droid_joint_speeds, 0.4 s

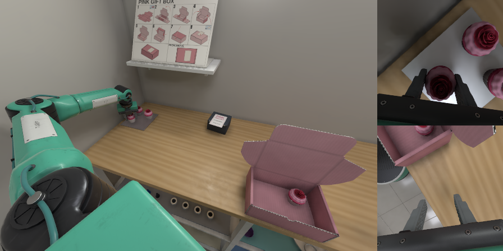R joints 84 57 -75 104 94 -92 -44, 579 -289 163, 2 15 -99, 100 2 2, 51. L joints 100 90 -114 74 -98 66 -134, 460 822 38, 12 23 -97, 86 -52 -1, 49. Torso joints 629. Base. Head 39 38. Camera 122 57 572, 60 50 -62, 63 -77 0

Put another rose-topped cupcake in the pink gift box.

[0.02, -0.01, 0.01, -0.01, 0.01, -0.02, 0.00, 0.54, 0.12, 0.31, 0.17, 0.79, -0.28, 0.34, 0.34, 0.57, -0.011, 0.000, 0.000, 0.000, 0.00, 0.00]
